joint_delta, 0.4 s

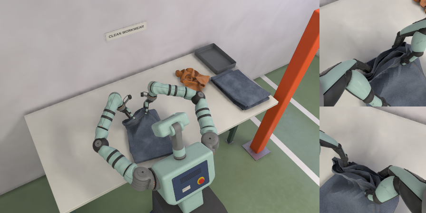R joints 116 52 -65 86 141 -108 120, 566 -30 120, -53 45 -72, 76 -14 -64, 19, tips 15 30 103, 17 72 108, 3 52 107. L joints 106 48 -51 76 153 -127 110, 564 63 126, -72 -35 -61, -68 13 73, 81, tips 13 10 103, 18 -80 106, 4 -90 105. Torso joints 83. Base. Camera -496 550 1554, 56 -36 -75, -52 -86 3

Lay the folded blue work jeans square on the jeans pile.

R502501500499503498501485t499510496i500501499m501489495 L512472517433485474480500t500500500i499500500m500501500
